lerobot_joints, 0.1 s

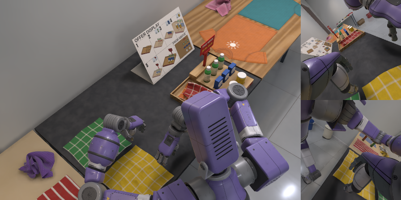R joints 132 25 -81 121 111 -62 -15, 327 76 104, 0 -1 -100, -35 94 -1, 48, tips 15 16 125, 21 79 125, 4 79 125, -13 79 121. L joints 116 56 -62 107 102 -75 -19, 510 146 108, 1 0 -100, -35 94 0, 48, tips 14 -15 124, 21 -78 125, 4 -78 125, -13 -79 122. Torso joints 272. Base. Camera -193 411 1256, 57 -28 -77, -47 -88 -3
{"right_j1.pos": 132.4, "right_j2.pos": 25.5, "right_j3.pos": -80.7, "right_j4.pos": 121.4, "right_j5.pos": 110.6, "right_j6.pos": -61.8, "right_j7.pos": -15.1, "right_grip.pos": 50, "right_thumb_x.pos": 14.9, "right_thumb_y.pos": 15.7, "right_thumb_z.pos": 124.6, "right_index_x.pos": 21.2, "right_index_y.pos": 78.7, "right_index_z.pos": 125.2, "right_middle_x.pos": 3.7, "right_middle_y.pos": 78.5, "right_middle_z.pos": 125.2, "right_ring_x.pos": -13.0, "right_ring_y.pos": 78.8, "right_ring_z.pos": 121.2, "left_j1.pos": 116.4, "left_j2.pos": 55.6, "left_j3.pos": -62.2, "left_j4.pos": 106.6, "left_j5.pos": 102.3, "left_j6.pos": -75.3, "left_j7.pos": -19.0, "left_grip.pos": 50, "left_thumb_x.pos": 14.4, "left_thumb_y.pos": -15.1, "left_thumb_z.pos": 124.4, "left_index_x.pos": 21.0, "left_index_y.pos": -78.0, "left_index_z.pos": 125.5, "left_middle_x.pos": 4.1, "left_middle_y.pos": -78.3, "left_middle_z.pos": 125.3, "left_ring_x.pos": -12.6, "left_ring_y.pos": -78.7, "left_ring_z.pos": 121.7, "t1.pos": 272.2, "forward.pos": 0.0, "left.pos": 0.0, "turn_left.pos": 0.0}

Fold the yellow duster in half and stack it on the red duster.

{"right_j1.pos": 133.2, "right_j2.pos": 19.2, "right_j3.pos": -82.6, "right_j4.pos": 120.5, "right_j5.pos": 106.6, "right_j6.pos": -58.4, "right_j7.pos": -9.7, "right_grip.pos": 50, "right_thumb_x.pos": 15.0, "right_thumb_y.pos": 16.3, "right_thumb_z.pos": 124.6, "right_index_x.pos": 21.2, "right_index_y.pos": 78.7, "right_index_z.pos": 125.2, "right_middle_x.pos": 3.7, "right_middle_y.pos": 77.7, "right_middle_z.pos": 125.9, "right_ring_x.pos": -13.0, "right_ring_y.pos": 78.9, "right_ring_z.pos": 121.2, "left_j1.pos": 113.9, "left_j2.pos": 61.5, "left_j3.pos": -60.6, "left_j4.pos": 108.6, "left_j5.pos": 104.8, "left_j6.pos": -75.3, "left_j7.pos": -22.9, "left_grip.pos": 50, "left_thumb_x.pos": 14.5, "left_thumb_y.pos": -14.9, "left_thumb_z.pos": 124.4, "left_index_x.pos": 21.0, "left_index_y.pos": -78.2, "left_index_z.pos": 125.5, "left_middle_x.pos": 4.2, "left_middle_y.pos": -78.7, "left_middle_z.pos": 125.3, "left_ring_x.pos": -12.5, "left_ring_y.pos": -78.9, "left_ring_z.pos": 121.7, "t1.pos": 271.3, "forward.pos": 0.1, "left.pos": -0.2, "turn_left.pos": 0.0}
